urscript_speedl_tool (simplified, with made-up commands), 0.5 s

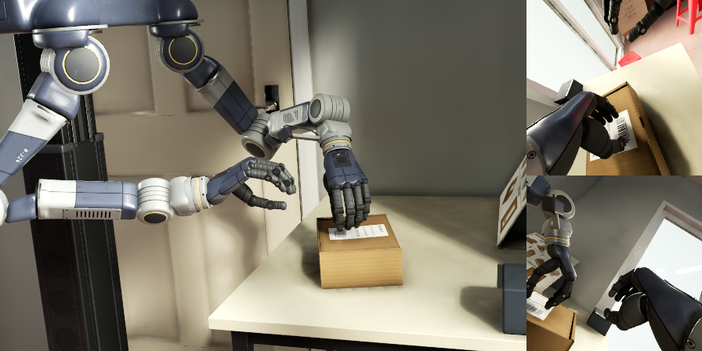R 16 311 1248, 86 50 -6, 50 -87 -3, 21, tips 15 29 124, 21 65 125, 4 65 126, -13 65 121, -27 67 109. L 124 400 1363, 0 100 0, -13 0 99, 36, tips 15 -21 124, 21 -72 125, 4 -72 125, -12 -73 122, -28 -75 109. Base. Camera 498, -2 21 98, 100 7 0

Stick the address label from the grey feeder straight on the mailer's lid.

right: speedl(in_tool([0.000, 0.000, -0.001, 0.00, 0.00, 0.00]), a=5)
right: rq_move(199)
right: set_thumb([0.000, 0.000, 0.000])
right: set_index([0.000, 0.000, 0.000])
right: set_middle([0.000, 0.000, 0.000])
right: set_ring([0.000, 0.000, 0.000])
right: set_little([0.000, 0.000, 0.000])
left: speedl(in_tool([0.029, 0.007, 0.040, 0.00, 0.00, 0.00]), a=5)
left: rq_move(159)
left: set_thumb([0.000, 0.000, 0.000])
left: set_index([0.000, 0.000, 0.000])
left: set_middle([0.000, 0.000, 0.000])
left: set_ring([0.000, 0.000, 0.000])
left: set_little([0.000, 0.000, 0.000])
set_base([0.000, 0.000, 0.000])
